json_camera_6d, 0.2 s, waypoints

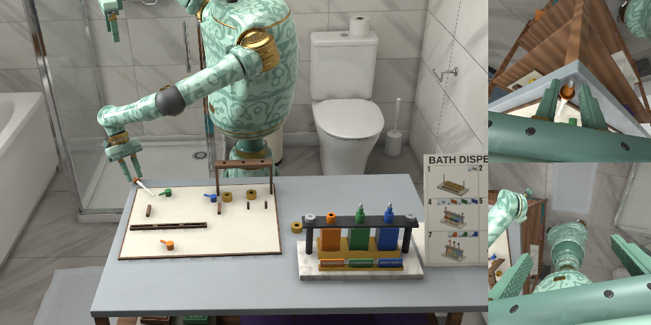R -445 -440 1863, 4 85 53, -36 -48 80, 110. L -372 47 1863, 34 93 12, 78 -36 51, 28. Base. Camera 1032, -3 -85 -53
{"right": {"position": [-0.445, -0.440, 1.863], "rotation": [-0.931, 0.222, -0.290, -0.364, -0.481, 0.798], "gripper": 0.110}, "left": {"position": [-0.372, 0.047, 1.863], "rotation": [-0.520, 0.078, 0.850, 0.782, -0.356, 0.511], "gripper": 0.028}, "base": [0.000, 0.000, 0.000]}

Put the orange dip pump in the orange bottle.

{"right": {"position": [-0.445, -0.441, 1.863], "rotation": [-0.931, 0.219, -0.291, -0.363, -0.481, 0.798], "gripper": 0.110}, "left": {"position": [-0.370, 0.052, 1.863], "rotation": [-0.528, 0.080, 0.845, 0.776, -0.358, 0.519], "gripper": 0.008}, "base": [0.000, 0.000, 0.000]}
